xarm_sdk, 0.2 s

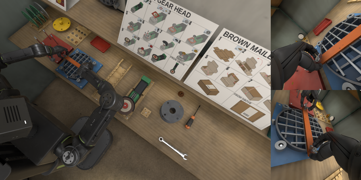R 484 136 72, -2 0 -100, 64 77 -2, 28, tips 13 19 105, 20 59 105, 6 60 105, -8 34 55, -18 33 49. L 485 365 72, 4 -1 -100, -100 0 -4, 28, tips 12 -19 105, 20 -60 105, 5 -59 105, -8 -34 55, -19 -33 48. Base. Camera 273 -409 1013, 29 18 -94, 57 -82 2
right.set_servo_cartesian([484.1, 135.7, 72.3, -178.9, -1.0, 140.0])
right.set_gripper_position(292)
right.move_thumb(12.7, 19.3, 104.9)
right.move_index(20.3, 59.3, 105.5)
right.move_middle(5.5, 59.8, 105.3)
right.move_ring(-8.1, 34.1, 54.9)
right.move_little(-17.8, 33.0, 49.2)
left.set_servo_cartesian([485.5, 365.1, 72.3, -177.5, -0.3, -90.1])
left.set_gripper_position(291)
left.move_thumb(12.5, -19.2, 104.6)
left.move_index(20.3, -59.8, 105.1)
left.move_middle(4.8, -59.1, 105.2)
left.move_ring(-8.4, -33.8, 54.9)
left.move_little(-18.6, -33.4, 48.1)
base.move(0.0, 0.0, 0.0)

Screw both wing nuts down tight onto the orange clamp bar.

right.set_servo_cartesian([484.0, 135.6, 72.4, -178.9, -1.0, 140.0])
right.move_thumb(12.6, 19.4, 104.9)
right.move_index(20.3, 59.4, 105.5)
right.move_middle(5.5, 59.9, 105.3)
right.move_ring(-8.2, 34.5, 54.9)
right.move_little(-17.9, 33.0, 49.7)
left.set_servo_cartesian([485.8, 365.3, 73.3, -177.5, -0.3, -90.1])
left.set_gripper_position(292)
left.move_thumb(12.7, -18.7, 104.6)
left.move_index(20.3, -59.9, 105.1)
left.move_middle(4.8, -59.7, 105.1)
left.move_ring(-8.4, -33.8, 54.7)
left.move_little(-17.6, -33.5, 48.7)
